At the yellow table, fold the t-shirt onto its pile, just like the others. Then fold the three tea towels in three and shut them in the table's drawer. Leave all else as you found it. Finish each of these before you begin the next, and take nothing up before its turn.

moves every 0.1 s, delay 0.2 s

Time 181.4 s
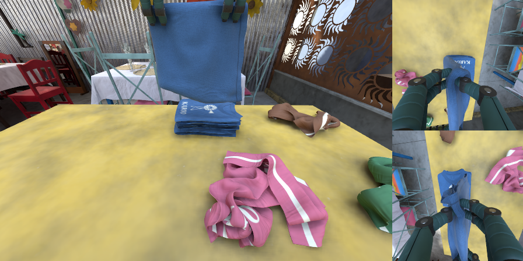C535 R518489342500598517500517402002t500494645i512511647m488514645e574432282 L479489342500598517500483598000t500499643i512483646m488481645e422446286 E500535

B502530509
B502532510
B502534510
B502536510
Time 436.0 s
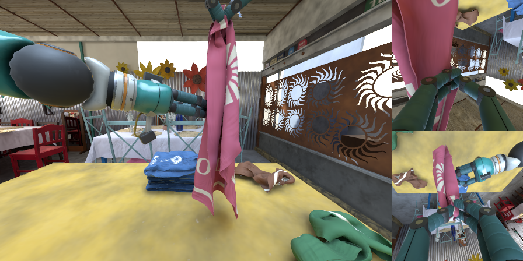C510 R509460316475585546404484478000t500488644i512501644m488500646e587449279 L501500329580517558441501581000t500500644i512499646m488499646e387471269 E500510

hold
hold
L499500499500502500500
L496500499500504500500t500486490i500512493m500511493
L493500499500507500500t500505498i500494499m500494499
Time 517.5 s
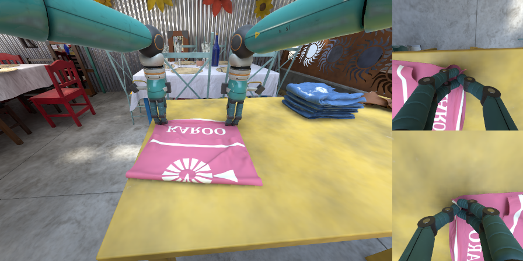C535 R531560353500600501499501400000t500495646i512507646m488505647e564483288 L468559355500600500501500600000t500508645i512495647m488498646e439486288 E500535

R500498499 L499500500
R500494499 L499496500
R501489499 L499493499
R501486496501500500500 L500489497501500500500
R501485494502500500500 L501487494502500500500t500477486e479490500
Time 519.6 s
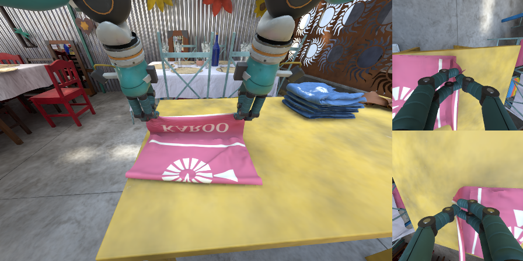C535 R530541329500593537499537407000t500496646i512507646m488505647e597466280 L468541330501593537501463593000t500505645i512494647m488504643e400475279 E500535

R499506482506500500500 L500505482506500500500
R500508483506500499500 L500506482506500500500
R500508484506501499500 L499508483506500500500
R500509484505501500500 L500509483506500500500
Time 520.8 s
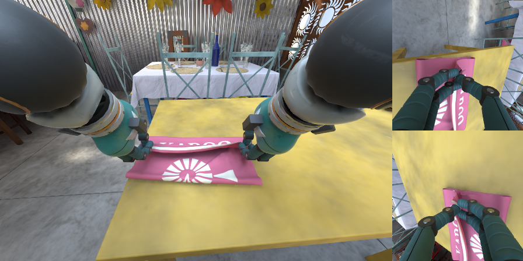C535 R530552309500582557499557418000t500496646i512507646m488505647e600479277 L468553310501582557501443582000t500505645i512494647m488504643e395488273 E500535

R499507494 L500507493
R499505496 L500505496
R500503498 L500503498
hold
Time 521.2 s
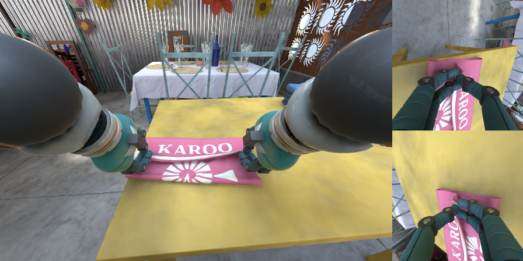C535 R530556306500582558499558418000t500496646i512507646m488505647e600482277 L468556307501582557501443582000t500505645i512494647m488504643e395490272 E500535

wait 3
R500500499
R500500498
R500501497 L500500499
R500501496e498498502
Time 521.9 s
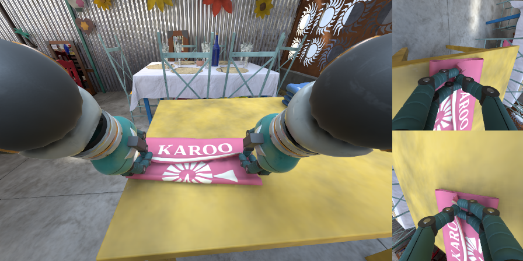C535 R530556306500582558499558418000t500496646i512507646m488505647e600482277 L468556307501582557501443582000t500505645i512494647m488504643e395490272 E500535

R500501495e498498502 L500501498
R500500495e500501500 L500501498501500500500
R501500495
R501501496 L500501499
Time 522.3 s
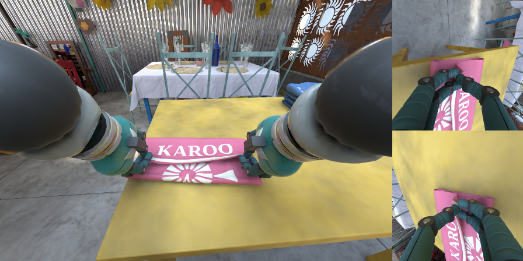C535 R530556304500582558499558418000t500496646i512507646m488505647e600482277 L468556306501582557501443582000t500505645i512494647m488504643e395491272 E500535

R500501497
R500501498 L500500499
R500500499
hold
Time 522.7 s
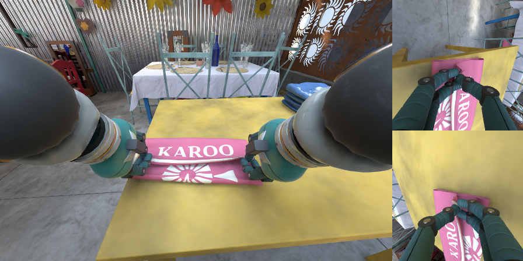C535 R530556302500582558499558418000t500496646i512507646m488505647e600483277 L468556306501582558501442582000t500505645i512494647m488504643e395491272 E500535

hold
R500500500
hold
R500500500499500500500t500522486i500484492m500483491 L500500500499500500500t500481488i500519490m500508495
R500500500497500500500t500507494i500495497m500495496 L500500501497500500500t500494495i500506495m500496500
R500499502495500500500t500490499i500507500m500509499 L500500502495500500500t500509500i500492499m500482503
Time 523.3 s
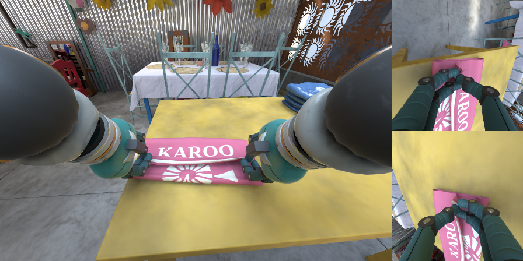C535 R530556302500583556499556417000t500496645i512507646m488505647e600483277 L468556305501582557501443582000t500505644i512494647m488504643e395491272 E500535

R500499502493500500500t500484500i500511501m500514500 L500500502493500500500t500515501i500487500
R500499501493500500500t500483501i500513501m500515501 L500499502493500500500t500517503i500487501m500483504
R499499501495500500500t500490501i500507501m500508501 L500498501495500500500t500509502i500492501m500489502
R500499501497500500500t500497500 L500499500497500500500i500497500m500493501
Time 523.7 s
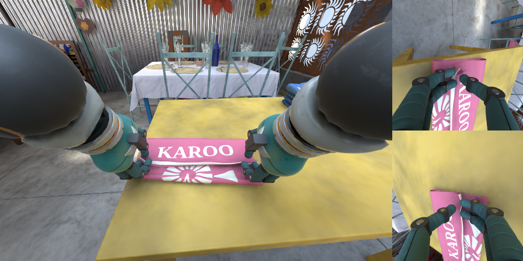C535 R530556303501587549499549413021t500480645i512518646m488518646e600480277 L468556306501587549501451587019t500520645i512482647m488486646e395488273 E500535

L500500500
R500500500t500501500 Lt500499500
hold
hold
R500500499498500500500 L500500499497500500500
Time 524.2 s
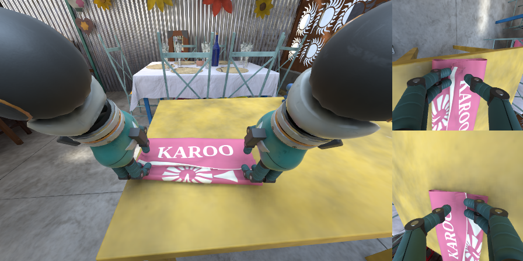C535 R530556303500588547499547412022t500480645i512519647m488519647e600479277 L468556306501588547501453588022t500520646i512481647m488481647e395488273 E500535

R500500498495500500500 L500500498495500500500
R500500498492500500500 L500500498492500500500
R500501496490500500500 L500501496490500500500
R500501494487500500500e499490502 L500501494487500500500
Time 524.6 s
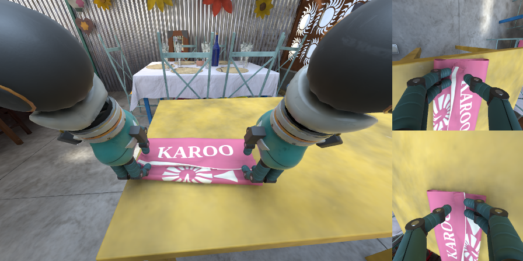C535 R530556302501591541499541409022t500480645i512519647m488519647e600478277 L468556305500591541501459591022t500520646i512481647m488481647e395486274 E500535

R500501492485500500500e499489502 L500501492485500501500
R500500491486499500500 L500500490486500500500
R500501489488499500500 L500501488488501500500
R499501488489500500500 L499501488489500500500
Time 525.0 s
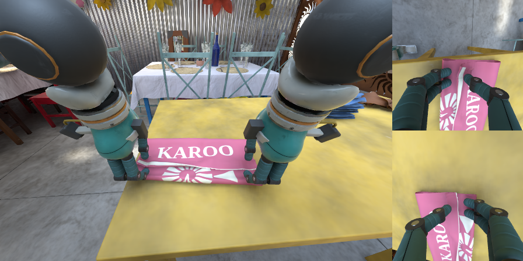C535 R530557298501598522499522402022t500480645i512519647m488519647e600474278 L468557301500598522501478598022t500520646i512481647m488481647e396484275 E500535

R499500488489500501500 L499500488489500500500
R499500488491500501500 L499500488491500500500
R500501487494500500500 L500500488494500500500
R500501487496500499500 L500500487496500500500
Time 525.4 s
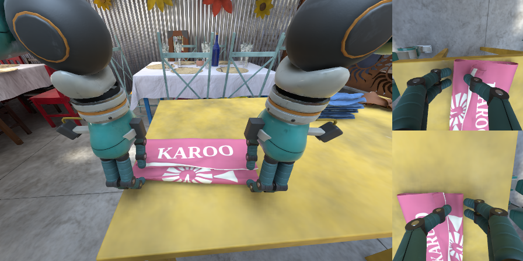C535 R530557293500600506499506400022t500480645i512519647m488519647e600474278 L468557296500600507501493600022t500520646i512481647m488481647e396483275 E500535

R500500487497500500500 L499500487497500500500
R499498488497500500500 L499499488497500500500
R500496489 L500497489497500501500
R500493492499500500500 L500493491
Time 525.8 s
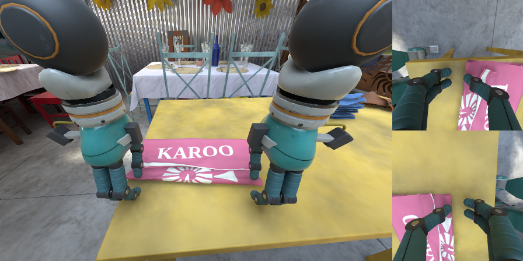C535 R530557287500600501499501400022t500480645i512519647m488519647e600475278 L468557290500600501501499600022t500520646i512481647m488481647e396484275 E500535

R500490495 L500489494
R500488497 L500487497
R500487497 L500487498
R500487498 L500488498
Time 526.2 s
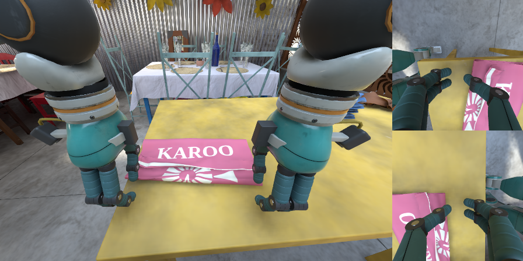C535 R530552284500600500499500400022t500480645i512519647m488519647e601473277 L468552287500600500501500600022t500520646i512481647m488481647e395482275 E500535

R500487499e500489501 L500487498
R500487499 L499487499
R501487499 L498487500
R503487501 L497487501e497488499
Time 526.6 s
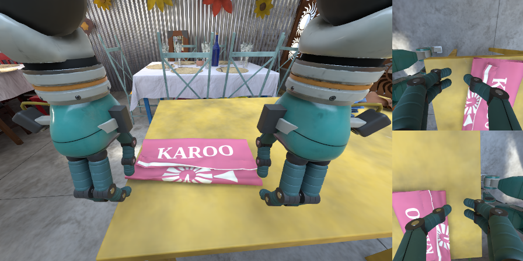C535 R530547283500600500499500400022t500480645i512519647m488519647e602468277 L467547286500600500501500600022t500520646i512481647m488481647e395479275 E500535

R504488502 L496488502e496488499
R506489503 L495489503
R507491503 L494491504
R507490505 L493490506
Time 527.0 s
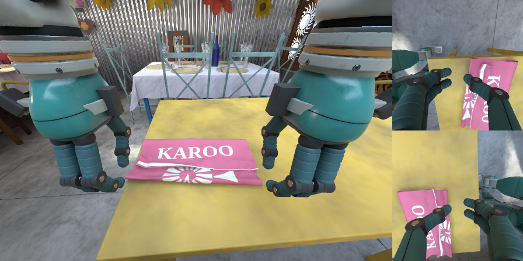C535 R532541284500600500499500400022t500480645i512519647m488519647e604465276 L465541287500600500501500600022t500520646i512481647m488481647e393474275 E500535

R508491504 L493491505
R508492504 L493492505
R506494504 L495494504
R504496503 L496496503
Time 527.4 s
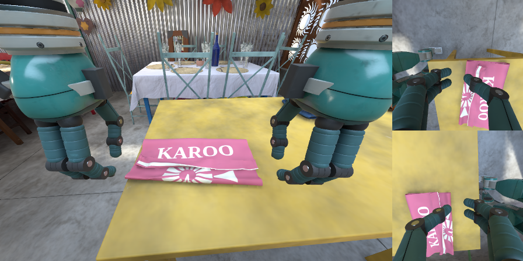C535 R535537286500600500499500400022t500480645i512519647m488519647e607462274 L462537290500600500501500600022t500520646i512481647m488481647e391471273 E500535

R503497502 L497498503
L499499502
R501500501
hold
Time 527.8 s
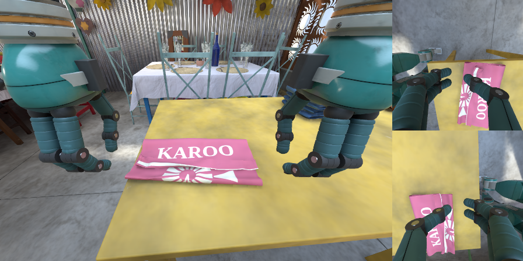C535 R536536287500600500499500400022t500480645i512519647m488519647e608461273 L461537290500600500501500600022t500520646i512481647m488481647e390470273 E500535

L500500500
R499500500t500504500i500495500m500496500 Lt500495500i500504500m500505500
R498500502m500495500 L501500503i500505500
R496500506t500502500i500498500m500498500 L504500506t500498500i500502500m500501500
R493501510t500506498i500495498m500495498 L506501509t500494498i500504499m500504499
R491501512t500502500i500499500m500498500 L508502511t500499500i500502500m500501500
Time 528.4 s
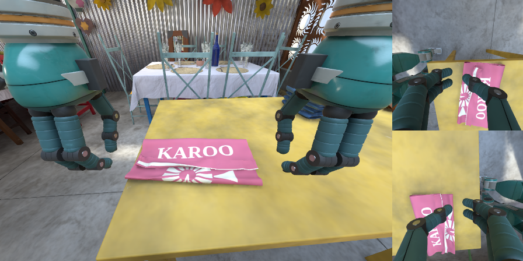C535 R536537288500600500499500400015t500483645i512516647m488516647e607461274 L462537291500600500501500600015t500516646i512484647m488485647e391470273 E500535

R488502515500501500500t500505499i500495499m500496499 L510503514500501500500
R486504518t500509497i500492498m500492498 L512504517
R485506519500501500500t500498501i500501501m500501501 L513507518500501500500t500501500
R486508518m500503501 L512509518
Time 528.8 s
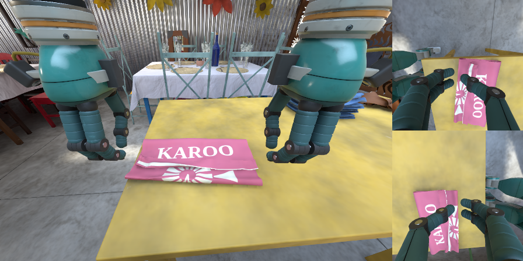C535 R531538295500600500498500400004t500489644i512511646m488511645e601463278 L466538298500600500502500600012t500514646i512486647m488486647e396472277 E500535

R486510518500501500500t500494502i500505501 L512510517501501500500
R486511517i500502500 L512511516
R487513515500501500500 L512513515500501499500
R487515514 L511515515
